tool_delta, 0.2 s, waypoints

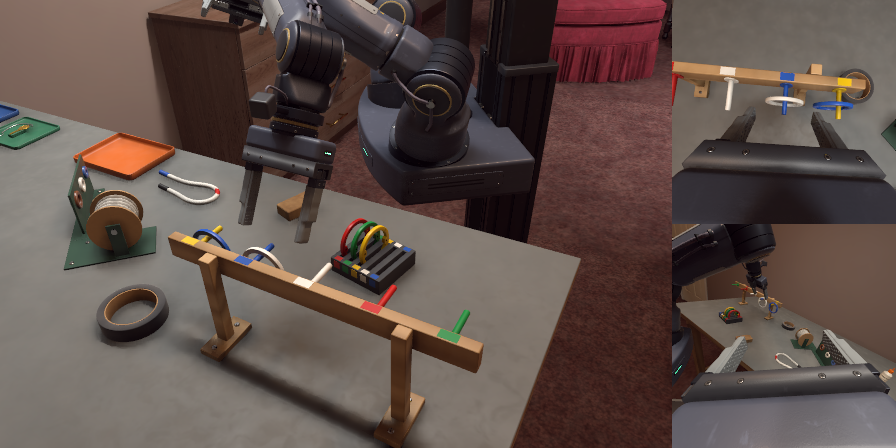R -231 307 1190, -2 11 -99, -93 -36 -2, 110. L -105 416 593, -27 85 -45, -86 0 51, 81. Camera 580, -3 58 82, 100 6 0

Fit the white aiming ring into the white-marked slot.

R500500501500500500500 L501503524500500500500
